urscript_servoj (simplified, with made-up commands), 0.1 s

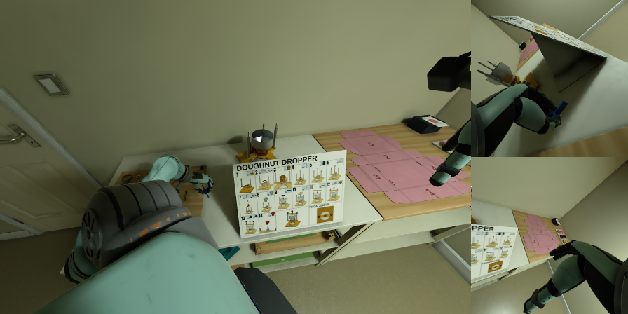R joints 137 46 -92 107 -110 92 -118, 405 10 482, 0 0 -100, 100 0 0, 81, tips 13 -10 103, 18 89 104, 3 90 105. L joints -36 25 41 126 96 -91 -11, 185 461 104, -2 -1 -100, -96 27 2, 10, tips 13 -29 104, 18 -50 105, 3 -53 106. Torso joints 320. Base. Head 52 41. Camera 70 68 655, 42 59 -69, 79 -61 -4
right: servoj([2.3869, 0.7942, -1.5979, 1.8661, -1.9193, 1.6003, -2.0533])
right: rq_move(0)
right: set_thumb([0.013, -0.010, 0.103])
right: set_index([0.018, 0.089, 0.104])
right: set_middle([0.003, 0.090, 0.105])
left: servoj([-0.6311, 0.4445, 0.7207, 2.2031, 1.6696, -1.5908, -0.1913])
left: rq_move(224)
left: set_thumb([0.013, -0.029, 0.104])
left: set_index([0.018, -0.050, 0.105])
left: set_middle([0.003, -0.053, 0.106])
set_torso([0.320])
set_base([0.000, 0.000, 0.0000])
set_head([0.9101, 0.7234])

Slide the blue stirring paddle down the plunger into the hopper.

right: servoj([2.3879, 0.7954, -1.5975, 1.8660, -1.9183, 1.6011, -2.0546])
left: servoj([-0.5584, 0.5589, 0.7251, 2.2227, 1.5934, -1.5815, 0.1022])
left: rq_move(255)
left: set_thumb([0.014, -0.035, 0.103])
left: set_index([0.017, -0.047, 0.104])
left: set_middle([0.003, -0.049, 0.104])
set_base([0.000, 0.000, -0.0003])
